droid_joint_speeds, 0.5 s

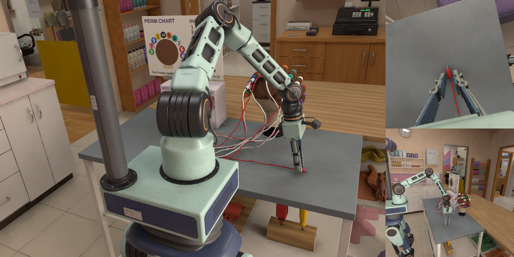R joints -14 60 -40 102 49 34 38, 499 -187 30, -1 -17 -99, -100 -1 1, 22. Torso joints 427. Base. Camera -581 -360 702, 79 44 -43, 45 -89 -8

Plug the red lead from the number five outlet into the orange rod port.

[0.02, 0.04, 0.03, -0.02, 0.02, -0.02, -0.01, 0.84, 0.000, 0.000, 0.000, 0.000]
